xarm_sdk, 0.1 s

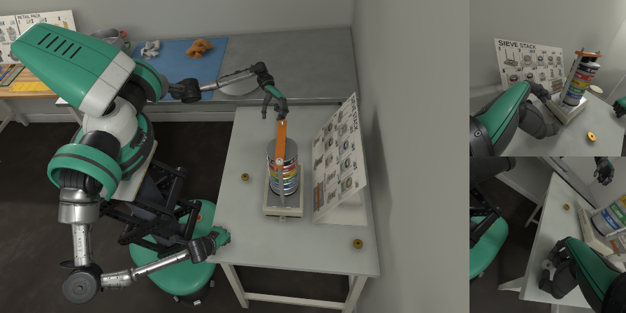R 364 -193 -5, 0 0 -100, 20 98 0, 9, tips 18 29 106, 18 63 107, 6 44 64, -10 41 57, -22 41 52. L 522 302 175, -17 -78 -60, -93 32 -16, 52, tips 15 -13 124, 23 -80 126, 6 -80 125, -10 -40 66, -21 -39 59. Base. Camera 691 -656 1113, -23 60 -76, 97 18 -16
right.set_servo_cartesian([363.8, -193.3, -4.7, 179.8, 0.2, 168.5])
right.set_gripper_position(80)
right.move_thumb(17.8, 29.4, 106.1)
right.move_index(18.2, 63.4, 107.1)
right.move_middle(6.4, 43.6, 64.3)
right.move_ring(-9.7, 40.8, 57.4)
right.move_little(-21.5, 41.0, 52.2)
left.set_servo_cartesian([522.2, 302.3, 175.2, -165.3, -51.8, -120.4])
left.set_gripper_position(464)
left.move_thumb(14.7, -12.9, 124.3)
left.move_index(23.3, -80.2, 125.6)
left.move_middle(6.4, -80.5, 125.2)
left.move_ring(-9.8, -40.2, 66.1)
left.move_little(-21.4, -39.1, 59.4)
base.move(0.0, 0.0, 0.0)

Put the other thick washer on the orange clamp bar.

right.set_servo_cartesian([363.9, -193.3, 0.0, 180.0, 0.1, 168.6])
right.set_gripper_position(0)
right.move_thumb(18.3, 32.1, 104.7)
right.move_index(18.2, 57.4, 106.2)
right.move_middle(6.4, 44.6, 63.3)
right.move_ring(-9.7, 41.1, 56.8)
right.move_little(-21.2, 41.2, 52.0)
left.set_servo_cartesian([522.3, 302.3, 175.2, -165.3, -51.8, -120.4])
left.set_gripper_position(468)
left.move_thumb(14.8, -12.1, 124.3)
left.move_index(23.3, -80.0, 125.6)
left.move_ring(-9.9, -40.5, 65.5)
left.move_little(-21.3, -39.1, 59.2)
